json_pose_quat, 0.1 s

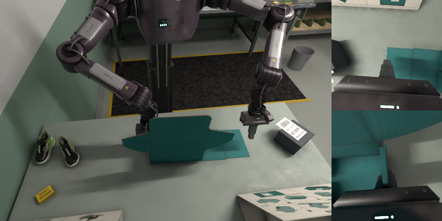R 498 -211 49, 26 -6 -96, -22 -98 0, 9. L 598 238 86, 34 -6 -94, -21 -98 -1, 0. Base. Camera 974 -271 839, -63 18 -75, 28 96 -1
{"right": {"position": [0.498, -0.211, 0.049], "rotation": [0.016, 0.985, -0.108, 0.136], "gripper": 0.009}, "left": {"position": [0.598, 0.238, 0.086], "rotation": [0.013, 0.979, -0.107, 0.173], "gripper": 0.000}, "base": [0.000, 0.000, 0.000]}

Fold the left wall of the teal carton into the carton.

{"right": {"position": [0.498, -0.212, 0.045], "rotation": [0.017, 0.983, -0.107, 0.145], "gripper": 0.007}, "left": {"position": [0.600, 0.252, 0.052], "rotation": [0.003, 0.978, -0.109, 0.176]}}
